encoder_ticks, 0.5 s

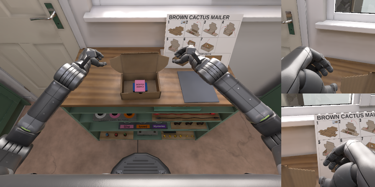R joints 33 44 -39 112 14 -52 89, 566 -173 976, 48 53 -70, 87 -41 28, 23, tips 15 28 125, 21 66 126, 4 66 126, -12 67 121, -27 69 109. L joints 25 37 -29 118 7 -61 85, 547 182 978, 53 -47 -71, -82 -50 -28, 24, tips 15 -27 124, 21 -66 125, 4 -66 125, -12 -66 122, -28 -69 109. Torso joints 321. Base. Head 0 55. Camera 74 0 1400, 55 0 -83, 0 -100 0
2428,2543,1610,3325,2207,1459,3057,23,15,28,125,21,66,126,4,66,126,-12,67,121,-27,69,109,2328,2467,1723,3389,2127,1358,3019,24,15,-27,124,21,-66,125,4,-66,125,-12,-66,122,-28,-69,109,321,0,0,2048,2048,2674

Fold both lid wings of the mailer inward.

2431,2476,1592,3290,2152,1447,3061,23,15,28,125,21,66,126,4,66,126,-12,67,121,-27,68,109,2345,2409,1695,3340,2086,1363,3019,24,15,-28,125,20,-67,126,4,-66,126,-12,-66,122,-28,-69,109,321,0,0,2048,2047,2674
